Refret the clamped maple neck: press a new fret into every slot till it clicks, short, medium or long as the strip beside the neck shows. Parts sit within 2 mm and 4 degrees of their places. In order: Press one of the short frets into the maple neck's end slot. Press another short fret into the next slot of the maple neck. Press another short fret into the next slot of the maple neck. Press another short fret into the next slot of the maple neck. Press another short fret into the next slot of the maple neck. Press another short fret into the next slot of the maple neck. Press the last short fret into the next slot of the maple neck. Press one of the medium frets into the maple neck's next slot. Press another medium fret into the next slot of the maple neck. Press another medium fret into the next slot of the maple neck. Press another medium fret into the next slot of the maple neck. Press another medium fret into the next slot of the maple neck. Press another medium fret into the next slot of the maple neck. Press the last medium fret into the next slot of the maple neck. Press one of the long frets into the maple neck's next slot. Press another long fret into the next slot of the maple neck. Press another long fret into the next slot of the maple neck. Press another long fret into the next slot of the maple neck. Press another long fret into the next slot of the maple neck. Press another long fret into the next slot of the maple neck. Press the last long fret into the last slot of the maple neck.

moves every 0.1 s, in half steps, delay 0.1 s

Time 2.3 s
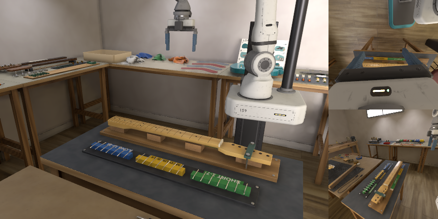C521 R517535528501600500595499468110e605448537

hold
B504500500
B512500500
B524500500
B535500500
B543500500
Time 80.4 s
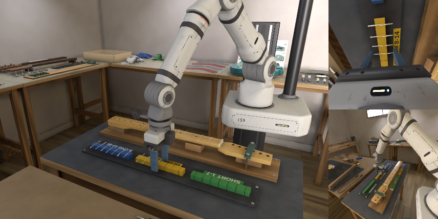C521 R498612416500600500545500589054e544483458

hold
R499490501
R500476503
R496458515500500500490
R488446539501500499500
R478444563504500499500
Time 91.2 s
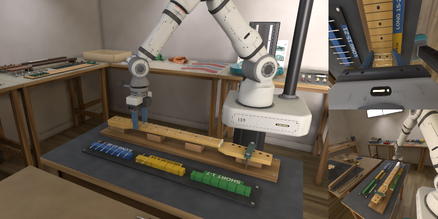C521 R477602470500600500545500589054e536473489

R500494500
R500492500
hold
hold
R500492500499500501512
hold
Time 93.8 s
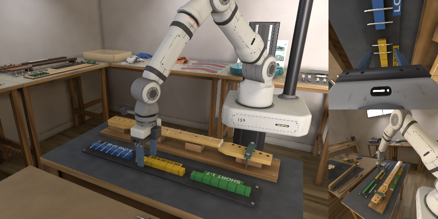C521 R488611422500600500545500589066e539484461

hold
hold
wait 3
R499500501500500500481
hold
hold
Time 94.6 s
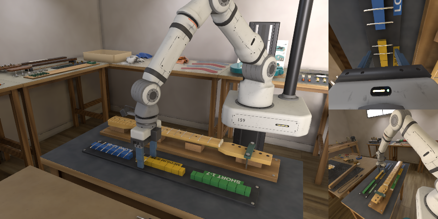C521 R488612422500600500545500589066e539485461

hold
hold
hold
R500490500
R501476501500500500490
R497458514501500499500
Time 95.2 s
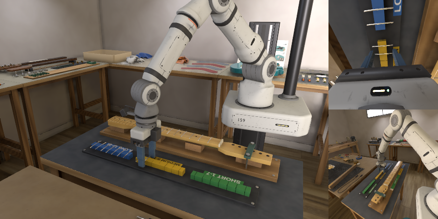C521 R488611422500600500545500589054e539485461

R490444538
R481444563504500499500
R476452582506500497500
R475466589
R472476592506500497500
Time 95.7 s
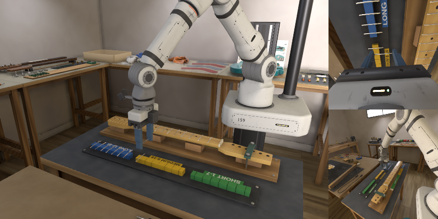C521 R485599433501600502545498589054e541477469

R472484594
R470488593504500499500
R472494594504500499500
R472500594506500497500
R475506589506500497500
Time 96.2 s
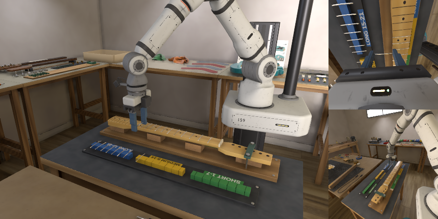C521 R478595456503600505545494589054e539474481

R476514576506500497500
R484518555
R491518528503500500500
R498514507
R501510499
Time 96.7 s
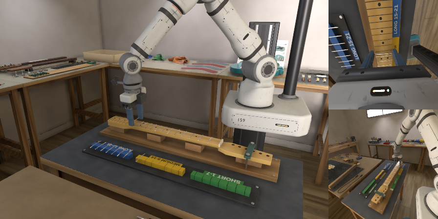C521 R473598472505600508544490589054e534475488

hold
hold
hold
R500500503499500501500
R498502507496500504500
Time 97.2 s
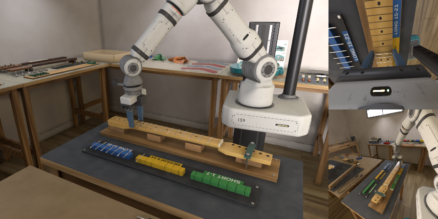C521 R473600472505600509545490589054e534476487

R498504507489500505500
R500506503484500507500
R501508501
R503510500497502503500
R503516500
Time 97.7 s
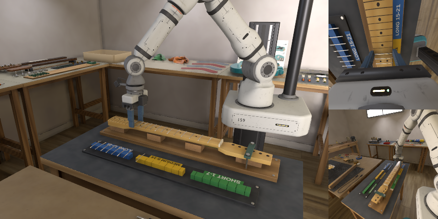C521 R473601473500600500545500590054e535474490

R500516500500500500500
R500518500
R500516500
R501506499
R501498499
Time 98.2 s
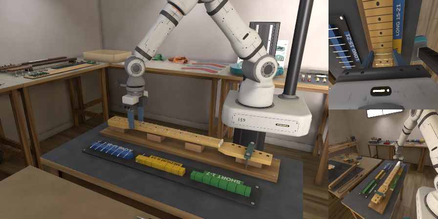C521 R473602472499600500545500589054e534475490

R501496499
R501494499
hold
hold
R501494499500500500512
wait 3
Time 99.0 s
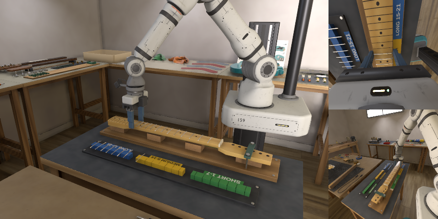C521 R473601472500600500545500589061e535475490

hold
hold
R500490500
R501474499
R505464479
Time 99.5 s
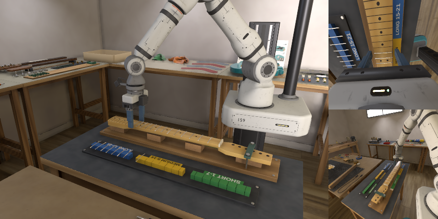C521 R473600472500600500545500589066e535474490

R511468445
R518480415
R520492406
R520500406
R520506406
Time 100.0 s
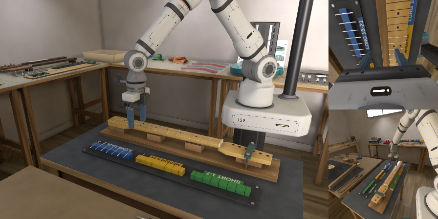C521 R476594456500600501545500589066e539472484

R518512404
R517518405
R518528410
R518538415499500499500
R514548431
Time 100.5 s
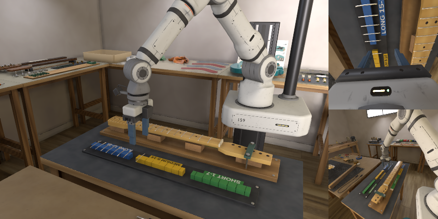C521 R481599433500600501545499589066e540477471

R509558455
R505554479
R502536493
R499518499
R500508500
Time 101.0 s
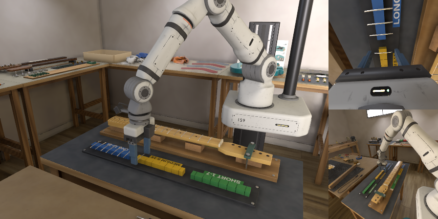C521 R482611425500600500545500589066e536486463

hold
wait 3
R500500500500500500481
hold
hold
hold
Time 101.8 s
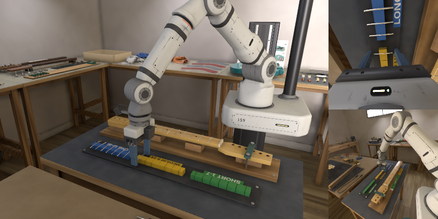C521 R482611425500600500545500589060e536486463

hold
hold
R500498503
R500484503
R498468507500500500490
R494450525
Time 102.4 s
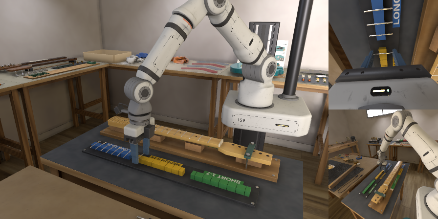C521 R482610425500600500545500589054e536486463

R487442549503500500500
R481446572506500497500
R478460583
R475472589506500497500
R473480590
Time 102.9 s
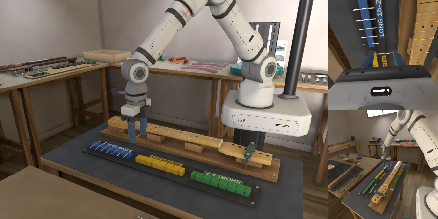C521 R478598440501600502545497589054e538478472

R475486592506500497500
R475492592506500497500
R473496593
R475500592504500499500
R478508583504500499500
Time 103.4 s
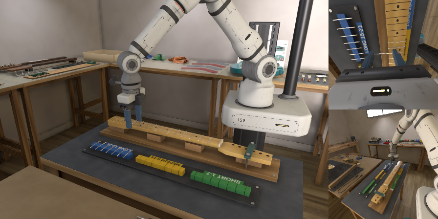C521 R472595462503600506545493589054e536475483

R481516566506500497500
R488520539
R496518515
R501512501
R501506499
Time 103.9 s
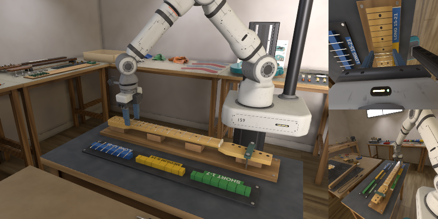C521 R469599474505600509545490589054e532477488

R499502499
hold
hold
hold
R501500504499500501500
R503502506496500504500
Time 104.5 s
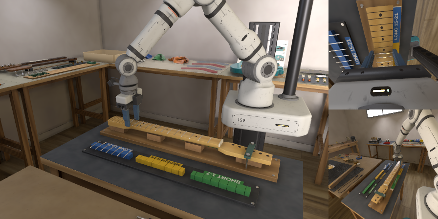C521 R469600474505600509545490589054e532478488

R503504506490500507500
R500506503484500507500
R501508501
R500512500
R500516500500500500500
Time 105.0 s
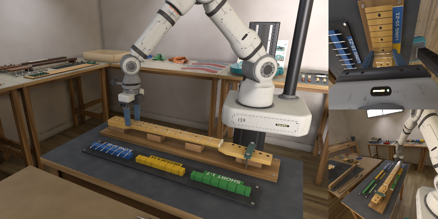C521 R469600474500600500545500589054e533476491

R500520500
R500518500
R500516500
R500508500
R500500500
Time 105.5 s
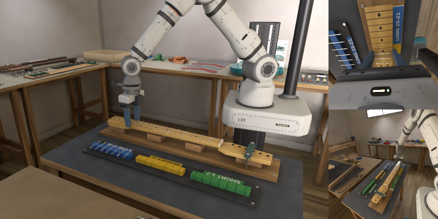C521 R469601474500600500545500589054e532476491

R500498500
R500496500
hold
hold
R500494500
R500492500
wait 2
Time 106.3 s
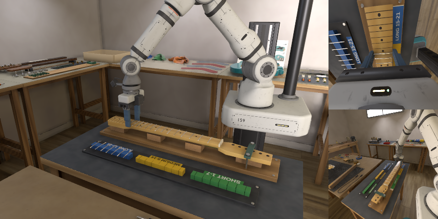C521 R469601474501600500545500589054e533476491

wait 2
R500492500
R500490500
R500488500
R501488499
hold
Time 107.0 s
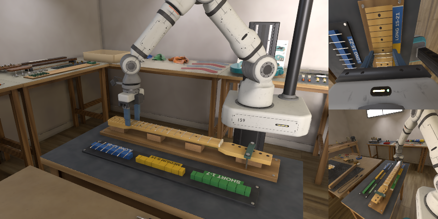C521 R469600474500600500545500589054e533476491

R500494500
R500500500
hold
hold
hold
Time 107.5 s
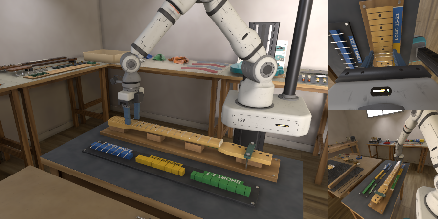C521 R469599474500600500545500589054e534475491

R501504499510500496500
R504508496517500492500
R504508499
R504506504501500499500
R503508509491500506500
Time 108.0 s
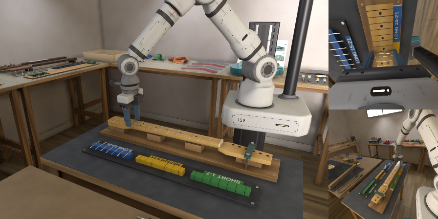C521 R469600473504600508544491589054e532477488

R500514503486500508500
R501516501490502504500
R500516500
R501512499500500500500
R501514499
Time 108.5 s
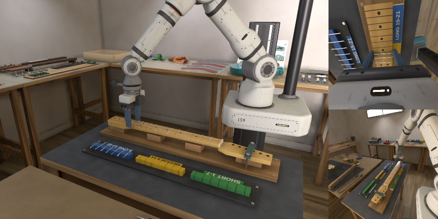C521 R470601474500600501545499589054e533476491

hold
R501514499499500499500
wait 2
R501500499
R501488499
R501484499
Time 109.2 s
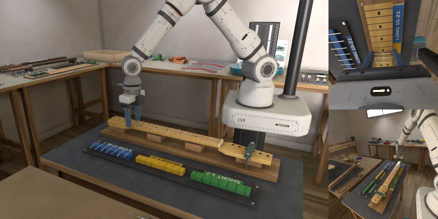C521 R470601474500600500545500589054e533476491

R500482500
hold
R500496500
hold
hold
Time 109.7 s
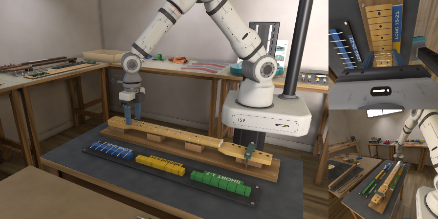C521 R470599474500600500545500589054e534475491

hold
R497504500510500496500
R494506500517500492500
R494508503
R498504507501500499500
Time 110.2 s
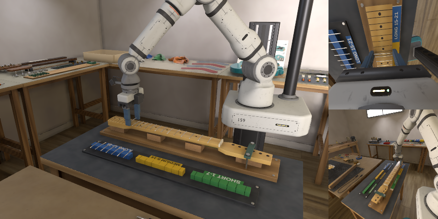C521 R469599474504600507545492589054e533476489

R503504509491500506500
R503506503486500508500
R501508501
R503510500496500501500
R503510500
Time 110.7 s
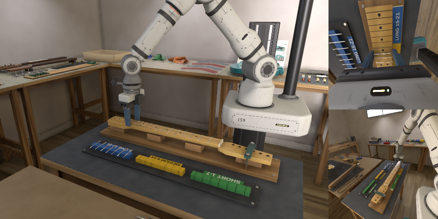C521 R469600474499600500545500589054e533476491

hold
R500506500
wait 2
R500496500
R500488500
R500484500
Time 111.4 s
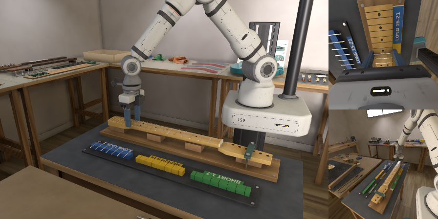C521 R469601474500600501545500589054e533476491

R500482500
R500488500
hold
R500500500
hold
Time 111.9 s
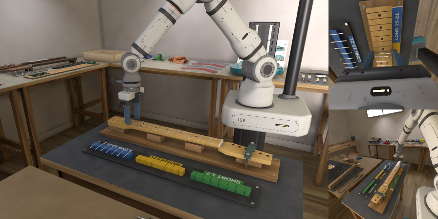C521 R469598474500600500545500589054e534475491

hold
R499504499509500494500
R497506497517500492500
R499508499
R501504504503500500500
R504504507490500504500
R501504504484500507500
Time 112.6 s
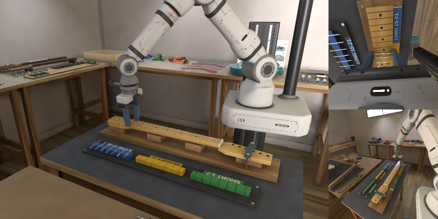C521 R469600474503600508544492589054e532477489

R500508503
R501508501496502501500
R500510500
hold
R500508500
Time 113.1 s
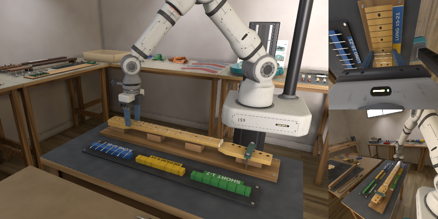C521 R469601474500600500545500589054e533476491

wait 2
R500506500500500500510
R500506500500500500507
hold
R500504500
R500492500
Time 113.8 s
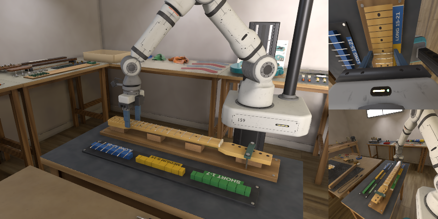C521 R469602474500600500545500589061e532476491

R500476500
R500474500500500500477
R500482500
hold
R500500500
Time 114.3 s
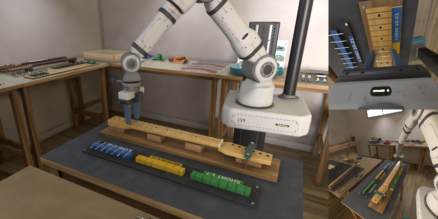C521 R469598474500600500545500589043e534475491

hold
hold
R500502500
R500506500
R500508500
R500508500
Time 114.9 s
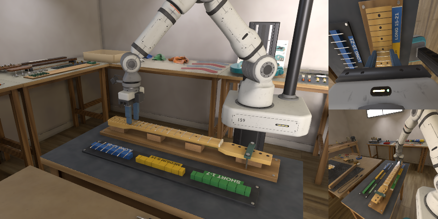C521 R469599474500600500545500589038e534475491

hold
hold
R500510500
R500518500
R500520500
R500522500
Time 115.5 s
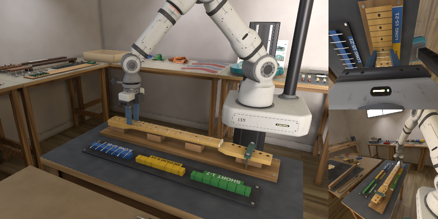C521 R469599474499600500545500589038e533475491

hold
hold
R500498497500500497531
R500478486
R502470451500500500500
R505472417
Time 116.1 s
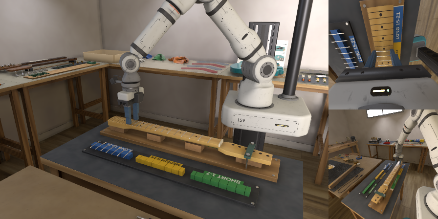C521 R469597473501600500545499589044e534475491

R507490395
R504502393
R506510394
R506518394
R504534398
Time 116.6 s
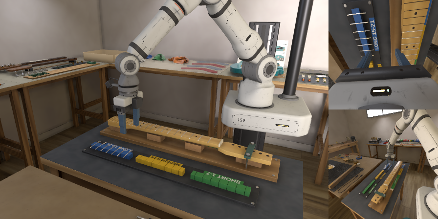C521 R470596447500600501545499589069e536477479

R503546408
R502556436
R502558465
R500546489
R500528497
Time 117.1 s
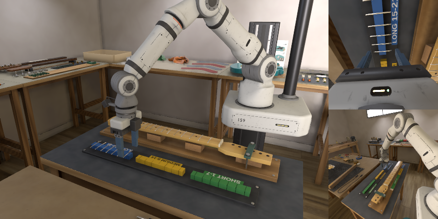C521 R471608431500600501545499589069e532488467

R500512500
R500504500
R500502500
hold
hold
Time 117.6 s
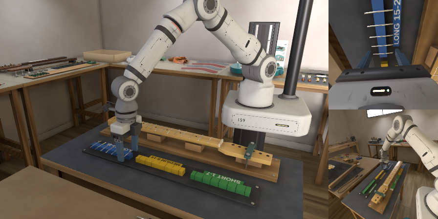C521 R471611430500600501545499589069e530490466

hold
R501498501500500500481
hold
hold
hold
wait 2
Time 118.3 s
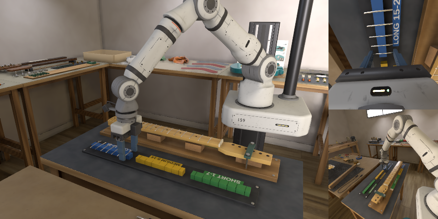C521 R471611430500600501545499589057e530490466

R500492500
R499478501500500500490
R498458516
R495442538501500499500
R492440566503500497500
R487450588506500497500
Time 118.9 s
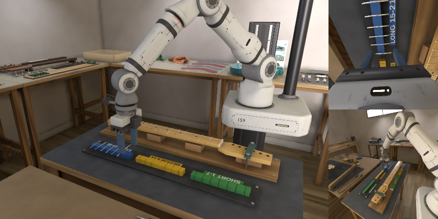C521 R471604433500600501545499589057e533485469

R487466602506500497500
R484476607506500497500
R486486609506500497500
R484492610506500497500
R487504602506500497500
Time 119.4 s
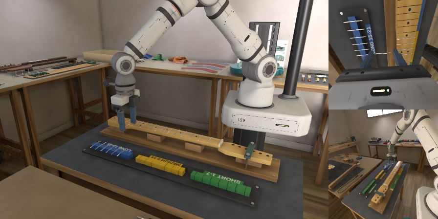C521 R467595458502600504545495589057e533478482

R488512585507500499500
R494520556
R497520525504500499500
R498516507
hold
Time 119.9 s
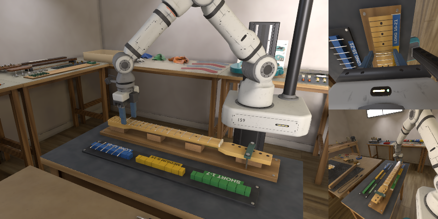C521 R465598476504600509545491589057e531478489

R500504500
hold
hold
hold
R503500503499500501500
R504502504494500503500
